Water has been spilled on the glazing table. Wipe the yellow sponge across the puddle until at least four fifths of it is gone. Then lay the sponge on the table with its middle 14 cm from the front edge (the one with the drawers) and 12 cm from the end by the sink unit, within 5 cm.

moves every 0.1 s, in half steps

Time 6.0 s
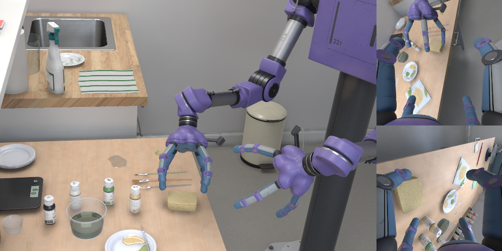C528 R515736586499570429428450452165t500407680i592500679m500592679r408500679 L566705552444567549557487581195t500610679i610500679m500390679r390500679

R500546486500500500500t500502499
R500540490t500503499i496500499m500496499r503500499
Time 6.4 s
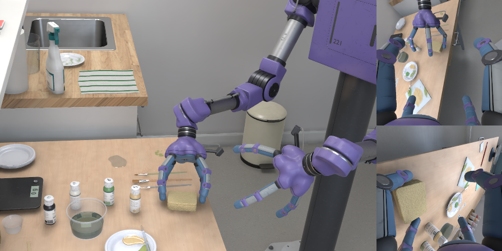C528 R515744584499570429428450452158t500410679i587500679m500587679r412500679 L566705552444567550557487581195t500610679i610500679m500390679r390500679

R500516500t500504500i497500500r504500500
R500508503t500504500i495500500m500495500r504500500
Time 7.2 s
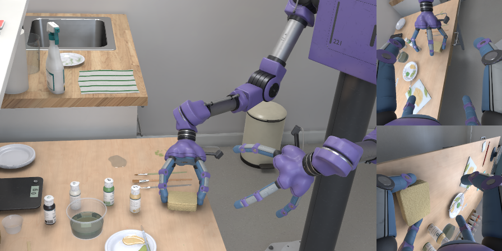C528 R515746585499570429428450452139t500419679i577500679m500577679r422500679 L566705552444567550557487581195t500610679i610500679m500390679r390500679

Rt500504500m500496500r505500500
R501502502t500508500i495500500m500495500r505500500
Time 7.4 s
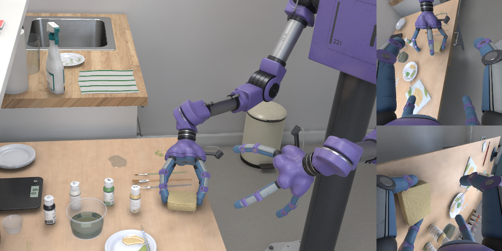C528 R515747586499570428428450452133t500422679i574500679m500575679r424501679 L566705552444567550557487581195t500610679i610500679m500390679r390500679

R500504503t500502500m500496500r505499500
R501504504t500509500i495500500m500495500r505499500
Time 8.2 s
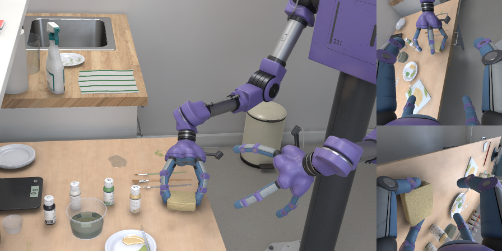C528 R515748587499570429428450452117t500430679i567500679m500567679r429502679 L566705552444567550557487581195t500610679i610500679m500390679r390500679

Rt500501500i499500500m500499500r501498500
Rt500506499i491500499m500491499r509498499
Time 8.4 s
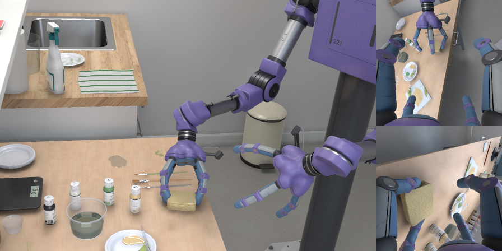C528 R515748587499570429428450452117t500430679i567500679m500567679r429502679 L566705552444567550557487581195t500610679i610500679m500390679r390500679

Rt500512499i484500498m500484498r516498498
Rt500515498i481500497m500480497r521498497
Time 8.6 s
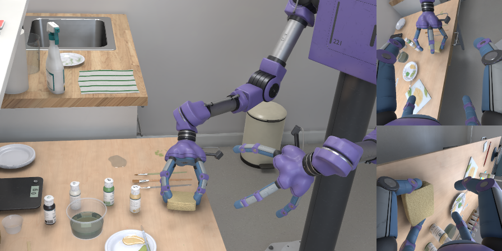C528 R515748587499570429428450452107t500434679i560500678m500560678r433502679 L566705552444567550557487581195t500610679i610500679m500390679r390500679

Rt500513498m500486498
Rt500510499i493500500m500493500r511497499
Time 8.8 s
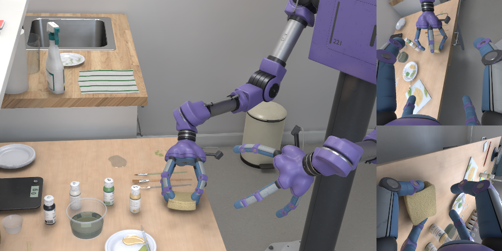C528 R515748587499570429428450452087t500441678i548500676m500548676r442504677 L566705552444567550557487581195t500610679i610500679m500390679r390500679

Ri499500501m500499501r507496500
Rt500505500i502500502m500502501r504496500
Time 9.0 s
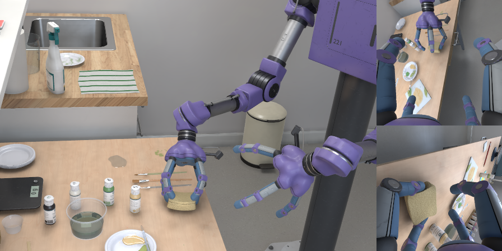C528 R515748587499570429428450452085t500443678i547500677m500547677r442504678 L566705552444567550557487581195t500610679i610500679m500390679r390500679

Ri503500501m500503501r503496500
R500492503i503500501m500503501
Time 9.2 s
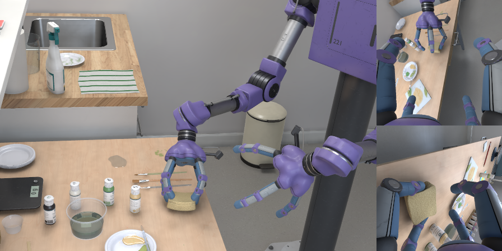C528 R515748587499570429428450452087t500442679i549500678m500549678r441504678 L566705552444567550557487581195t500610679i610500679m500390679r390500679

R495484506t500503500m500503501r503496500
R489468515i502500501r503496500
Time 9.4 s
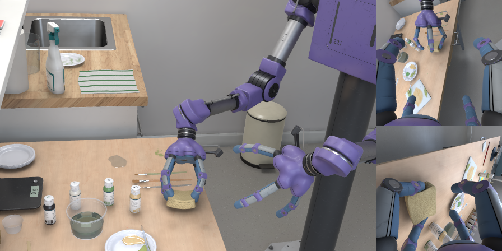C528 R514745588499570429428450452089t500442679i550500678m500550678r440504679 L566705552444567550557487581195t500610679i610500679m500390679r390500679

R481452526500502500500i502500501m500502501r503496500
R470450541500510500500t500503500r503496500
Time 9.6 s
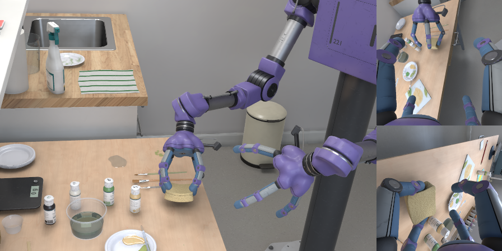C528 R512740591497570429427450453090t500442679i551500679m500551679r440504679 L566705552444567550557487581195t500610679i610500679m500390679r390500679

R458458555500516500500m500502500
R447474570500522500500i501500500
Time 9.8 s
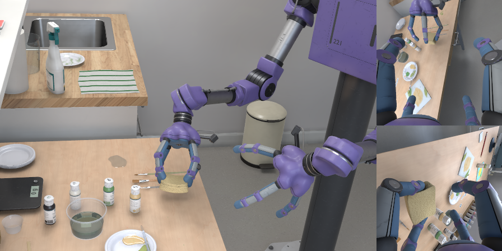C528 R507736597492570429424450458091t500441679i552500679m500552679r439504679 L566705552444567550557487581195t500610679i610500679m500390679r390500679

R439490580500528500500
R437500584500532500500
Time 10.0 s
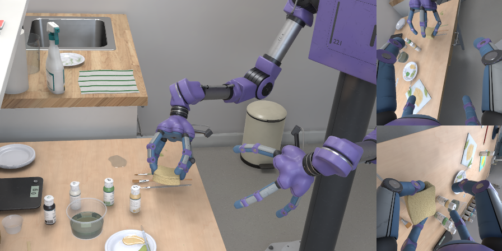C528 R500735606485570430420450467092t500441679i552500679m500553678r439504679 L566705552444567550557487581195t500610679i610500679m500390679r390500679

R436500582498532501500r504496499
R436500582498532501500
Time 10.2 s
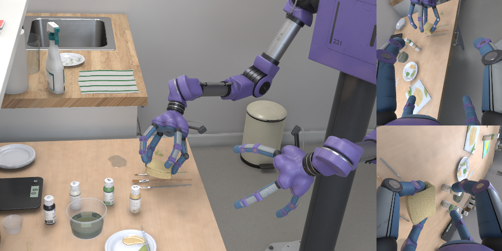C528 R493735615476570432417449477092t500441679i552500679m500553678r438504679 L566705552444567550557487581195t500610679i610500679m500390679r390500679

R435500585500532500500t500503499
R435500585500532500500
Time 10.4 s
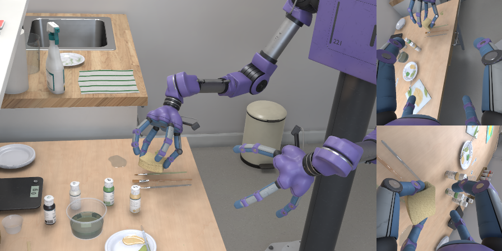C528 R486735625469570436415450487092t500441679i552500679m500553678r438504679 L566705552444567550557487581195t500610679i610500679m500390679r390500679

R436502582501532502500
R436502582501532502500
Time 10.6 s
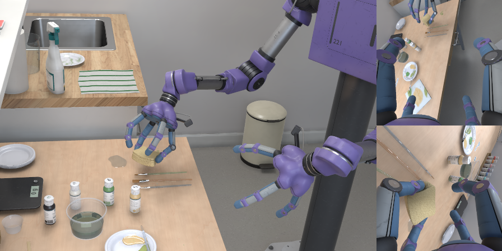C528 R479735634461570440414450497092t500441679i552500679m500553678r438504679 L566705552444567550557487581195t500610679i610500679m500390679r390500679

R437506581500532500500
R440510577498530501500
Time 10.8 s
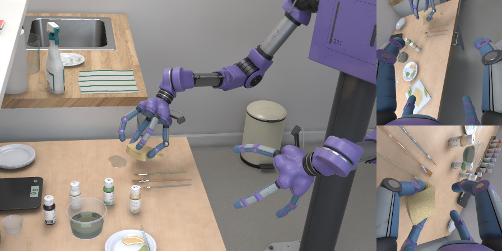C528 R472736643455570444414450507092t500441679i552500679m500553678r438504679 L566705552444567550557487581195t500610679i610500679m500390679r390500679

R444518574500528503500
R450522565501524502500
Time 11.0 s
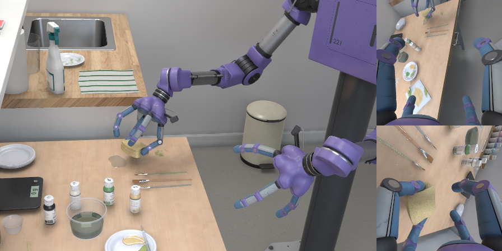C528 R466738650449569449415449515092t500441679i552500679m500553678r438504679 L566705552444567550557487581195t500610679i610500679m500390679r390500679

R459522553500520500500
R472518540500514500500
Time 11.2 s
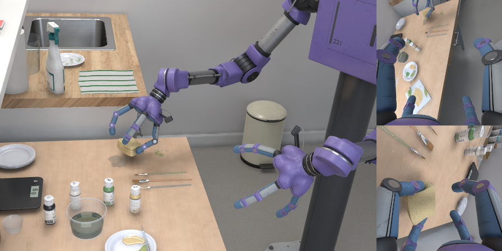C528 R462740656446569452416450521092t500441679i552500679m500553678r438504679 L566705552444567550557487581195t500610679i610500679m500390679r390500679

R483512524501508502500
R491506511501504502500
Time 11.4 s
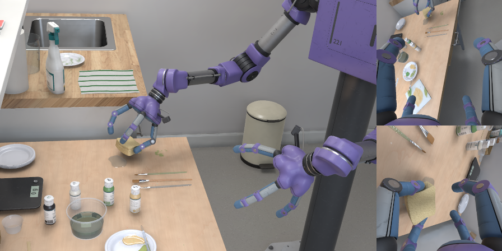C528 R460741658445569454417449522092t500441679i552500679m500553678r438504679 L566705552444567550557487581195t500610679i610500679m500390679r390500679

hold
hold
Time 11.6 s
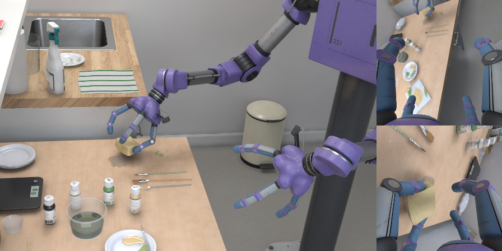C528 R460741658445569454417449523092t500441679i552500679m500553678r438504679 L566705552444567550557487581195t500610679i610500679m500390679r390500679

R502500499
hold
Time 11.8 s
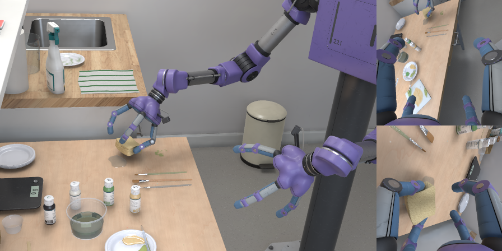C528 R460741658445569454417449523092t500441679i552500679m500553678r438504679 L566705552444567550557487581195t500610679i610500679m500390679r390500679

hold
R500512500
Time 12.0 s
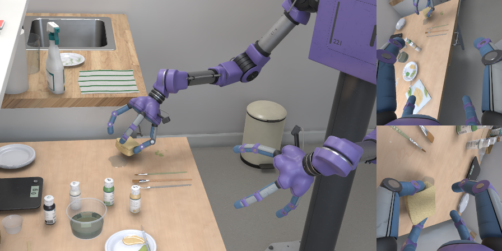C528 R460742658445569454417449523092t500441679i552500679m500553678r438504679 L566705552444567550557487581195t500610679i610500679m500390679r390500679

R500526500
R499536498
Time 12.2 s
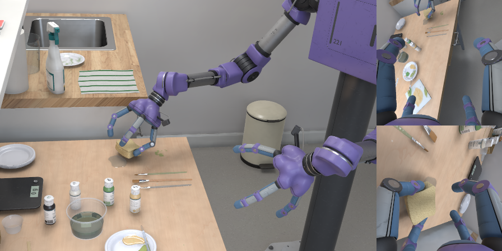C528 R460744658445569454417449523092t500441679i552500679m500553678r438504679 L566705552444567550557487581195t500610679i610500679m500390679r390500679

R495536496
R482526486
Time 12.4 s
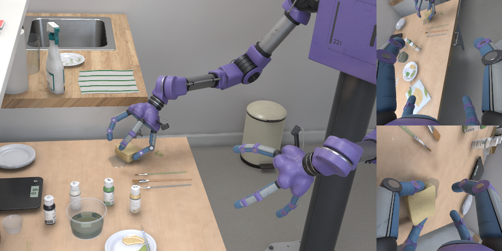C528 R460748658445569454417449523092t500441679i552500679m500553678r438504679 L566705552444567550557487581195t500610679i610500679m500390679r390500679

R470514475
R461504466
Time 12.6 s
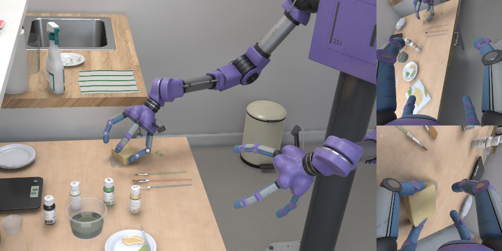C528 R456750654445569454417449523092t500441679i552500679m500553678r438504679 L566705552444567549557487581195t500610679i610500679m500390679r390500679

R457502464
R455502464r504496500
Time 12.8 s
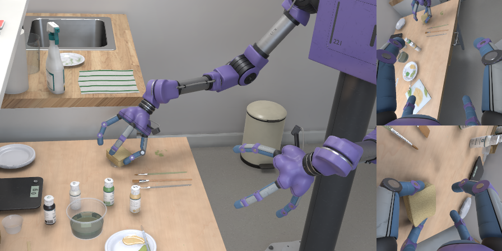C528 R451750651445570454417449523092t500441679i552500679m500553678r438504679 L566705552444567549557487581195t500610679i610500679m500390679r390500679

R456502462
R459500463
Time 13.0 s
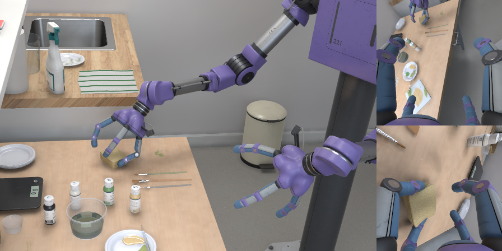C528 R446750647445570454417449523092t500441679i552500679m500553678r438504679 L566705552444567549557487581195t500610679i610500679m500390679r390500679

R461500466
R479500471
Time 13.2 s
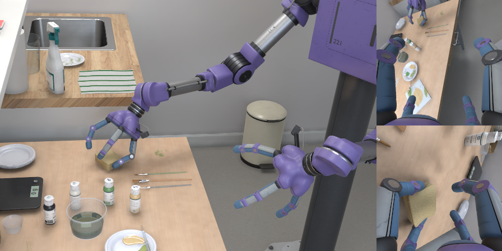C528 R442750643445570454417449523092t500441679i552500679m500553678r438504679 L566705552444567549557487581195t500610679i610500679m500390679r390500679

R501500480
R521502502
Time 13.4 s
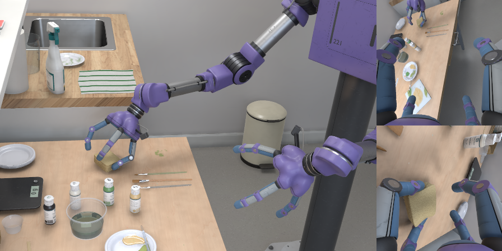C528 R443749641445570454417449523092t500441679i552500679m500553678r437504679 L566705552444567550557487581195t500610679i610500679m500390679r390500679

R535502525
R543502536
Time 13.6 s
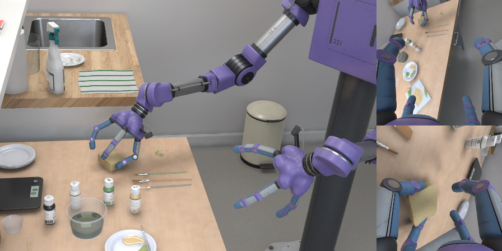C528 R447749645445569454417449523092t500441679i552500679m500553678r438505679 L566705552444567550557487581195t500610679i610500679m500390679r390500679

R544502538
R544502538
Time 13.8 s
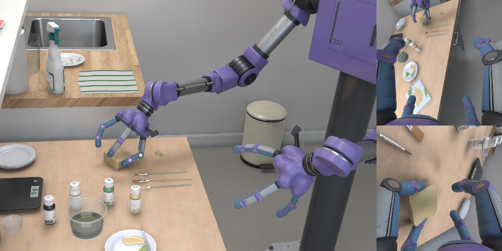C528 R451749647444569454417449523092t500441679i552500679m500553678r438505679 L566705552444567550557487581195t500610679i610500679m500390679r390500679

R545502539
R545500539
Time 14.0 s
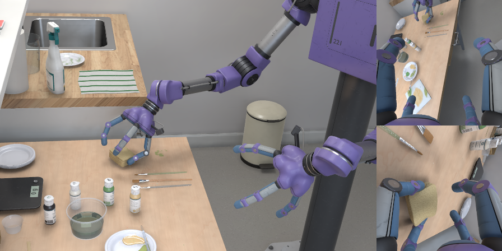C528 R457749652444569454417449523092t500441679i552500679m500553678r438505679 L566705552444567550557487581195t500610679i610500679m500390679r390500679

R544494535
R540476528
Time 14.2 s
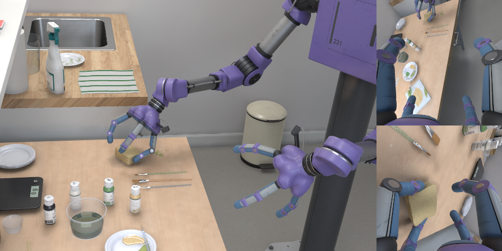C528 R461748656444569454417449523092t500441679i552500679m500553678r438504679 L566705552444567550557487581195t500610679i610500679m500390679r390500679

R539458524502500499500
R552460522502500496500
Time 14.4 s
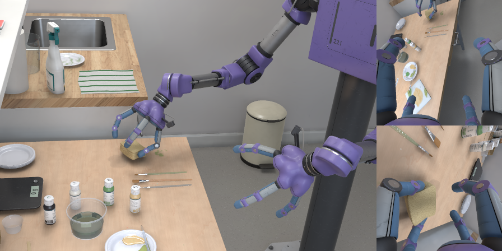C528 R466744658445570455417449523092t500441679i552500679m500553678r438504679 L566705552444567550557487581195t500610679i610500679m500390679r390500679

R566472527502500496500
R575490530502500496500
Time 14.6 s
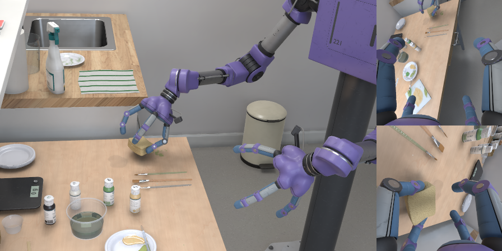C528 R473741661445571455417450523092t500441679i552500679m500553678r438504679 L566705552444567550557487581195t500610679i610500679m500390679r390500679

R575502530504500495500
R561506523
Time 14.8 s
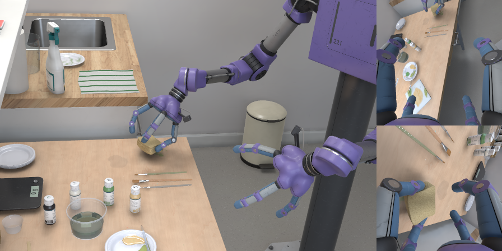C528 R481742664446572456416451522092t500441679i552500679m500553678r438504679 L566705552444567550557487581195t500610679i610500679m500390679r390500679

R538504515
R517504507502498499500
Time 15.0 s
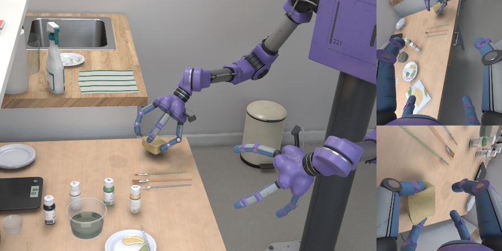C528 R484742665447572456416451522092t500441679i552500679m500553678r438504679 L566705552444567550557487581195t500610679i610500679m500390679r390500679

hold
hold
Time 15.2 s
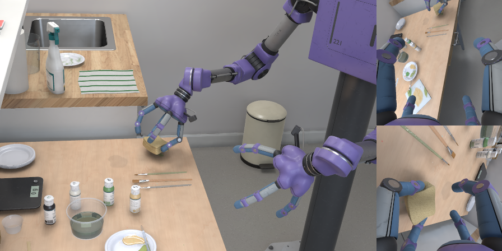C528 R484743665447573456415451521092t500441679i552500679m500553678r438504679 L566705552444567550557487581195t500610679i610500679m500390679r390500679

hold
R500510500
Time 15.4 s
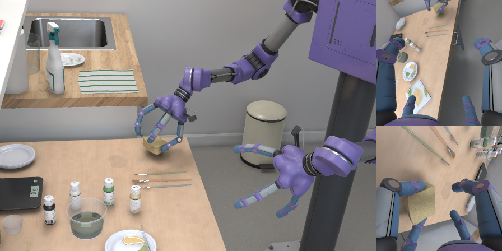C528 R484743665447573456415451521092t500441679i552500679m500553678r438504679 L566705552444567550557487581195t500610679i610500679m500390679r390500679

R500522500
R501530502
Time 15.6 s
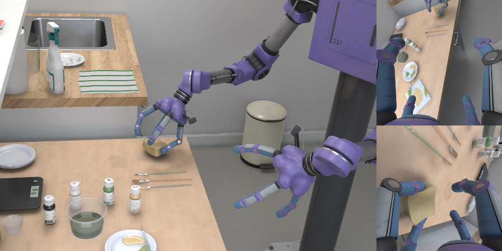C528 R484746665447573456415451521092t500441679i552500679m500553678r438504679 L566705552444567550557487581195t500610679i610500679m500390679r390500679

R500528500i501500500
Rt500500499i505500500m500504500r502496499
